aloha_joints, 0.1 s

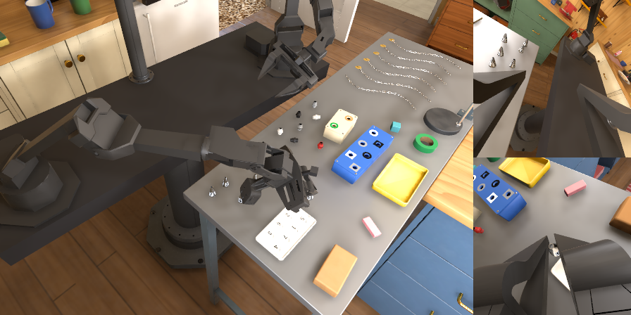R joints 40 51 40 17 49 156, 564 19 947, 34 58 -74, 85 -53 -2, 8. L joints 31 -5 125 79 57 90, 295 136 1027, -9 -90 -42, -94 -6 33, 66. Camera 773 -408 1582, -48 43 -77, 65 76 2
[0.534, -0.079, 2.181, 1.373, 1.001, 1.565, 1.00, 0.706, 0.889, 0.704, 0.298, 0.854, 2.727, 0.13]

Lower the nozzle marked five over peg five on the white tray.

[0.534, -0.079, 2.181, 1.373, 1.001, 1.565, 1.00, 0.664, 0.912, 0.665, 0.311, 0.872, 2.712, 0.10]
